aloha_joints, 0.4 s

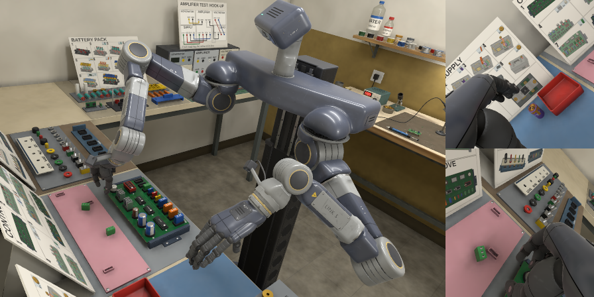R joints 28 107 -119 93 -97 89 -38, 490 -240 82, 0 0 -100, 19 -98 0, 18, tips 15 24 124, 15 70 125, 6 44 74, -10 40 66, -22 39 60. L joints 73 62 -64 128 56 -84 27, 440 236 191, 19 -4 -98, -96 20 -20, 96, tips 15 12 123, 21 -106 124, 4 -106 125, -13 -107 122, -28 -104 102. Torso joints 561. Base. Camera 832 599 741, -62 -62 -48, -75 64 14
[1.279, 1.084, -1.119, 2.240, 0.979, -1.464, 0.468, 1.00, 0.015, 0.012, 0.123, 0.021, -0.106, 0.124, 0.004, -0.106, 0.125, -0.013, -0.107, 0.122, -0.028, -0.104, 0.102, 0.490, 1.875, -2.081, 1.627, -1.692, 1.555, -0.668, 0.19, 0.015, 0.024, 0.124, 0.015, 0.070, 0.125, 0.006, 0.044, 0.074, -0.010, 0.040, 0.066, -0.022, 0.039, 0.060, 0.561, 0.000, 0.000, 0.000]

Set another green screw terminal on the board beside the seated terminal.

[1.281, 1.081, -1.123, 2.240, 0.975, -1.462, 0.467, 1.00, 0.015, 0.012, 0.123, 0.021, -0.106, 0.124, 0.004, -0.106, 0.125, -0.013, -0.107, 0.122, -0.028, -0.104, 0.102, 0.653, 1.818, -2.028, 1.716, -2.021, 1.312, -1.107, 0.19, 0.015, 0.024, 0.124, 0.015, 0.070, 0.125, 0.006, 0.044, 0.075, -0.010, 0.041, 0.066, -0.021, 0.039, 0.059, 0.561, 0.000, 0.000, 0.000]
